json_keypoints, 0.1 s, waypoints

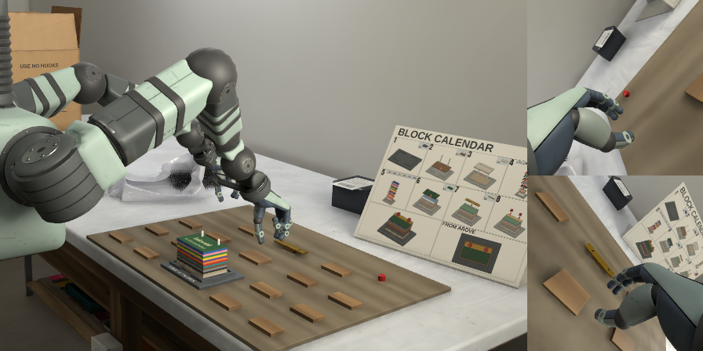R 602 -46 73, 1 -2 -100, 100 0 1, 34, tips 12 15 104, 20 62 105, 5 62 105, -9 34 55. L 717 269 68, 7 0 -100, -100 1 -7, 29, tips 12 -19 104, 20 -60 105, 5 -60 105, -8 -34 56. Base. Camera -303 -1130 566, 61 75 -25, 78 -62 4
{"right": {"points": [600.8, -44.5, 192.8, 574.7, -46.3, 72.6, 628.7, -46.6, 73.0], "thumb": [12.3, 15.1, 104.4], "index": [20.1, 61.6, 105.3], "middle": [5.5, 62.0, 105.5], "ring": [-8.9, 33.8, 55.1]}, "left": {"points": [709.6, 269.2, 187.4, 693.1, 269.2, 66.1, 741.7, 268.9, 69.2], "thumb": [12.4, -18.7, 104.4], "index": [19.6, -59.9, 105.1], "middle": [5.4, -60.1, 105.1], "ring": [-8.1, -34.2, 55.5]}, "base": [0.0, 0.0, 0.000]}

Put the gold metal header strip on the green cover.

{"right": {"points": [609.1, -48.6, 188.6, 586.8, -49.6, 68.3, 634.6, -49.9, 69.0], "thumb": [12.3, 18.4, 104.4], "index": [20.1, 59.6, 105.3], "middle": [5.5, 59.1, 105.5], "ring": [-9.0, 33.8, 55.2]}, "left": {"points": [709.2, 268.9, 187.6, 693.0, 268.9, 66.3, 740.9, 268.6, 69.4], "thumb": [13.1, -18.9, 104.4], "index": [19.3, -59.9, 105.1], "ring": [-8.0, -34.2, 55.6]}}
